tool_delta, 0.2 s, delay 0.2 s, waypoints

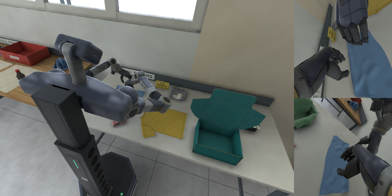R -119 835 1044, 7 99 12, -80 -1 59, 36, tips 15 21 124, 21 72 125, 4 73 125, -13 73 122, -27 75 109. L -167 839 1170, 1 100 8, -100 1 4, 36, tips 15 -21 124, 21 -72 126, 4 -72 125, -12 -73 121, -28 -75 109. Base. Camera 923, 2 66 75, 100 -4 0

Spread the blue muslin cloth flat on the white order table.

R512523528500498488501t500500500i500502500m500500500r499499501l500501499 L509476528500499512501t500500500i500499500m500499500r500500500l501500500 B501500500
